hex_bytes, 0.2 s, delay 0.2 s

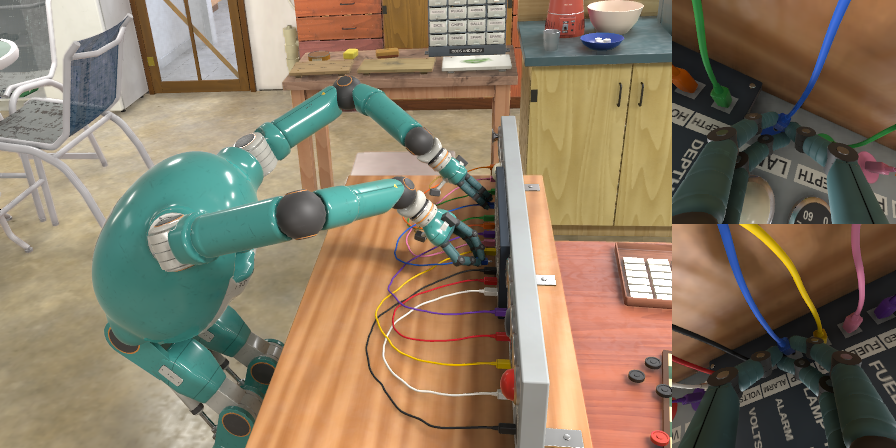R 249 835 1347, 71 70 -11, 43 -30 85, 0, tips 0 -10 145, 12 13 147, -12 -1 143. L 320 835 1624, 70 70 -16, -7 28 96, 0, tips 0 9 145, 12 -14 148, -12 0 143. Base. Camera 1717, -4 47 88, 100 8 0

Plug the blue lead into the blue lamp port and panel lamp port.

7E180282E800800800FFF8008008008008008008008008007E17FA82F800800800FFF800800800800800800800800800800800800
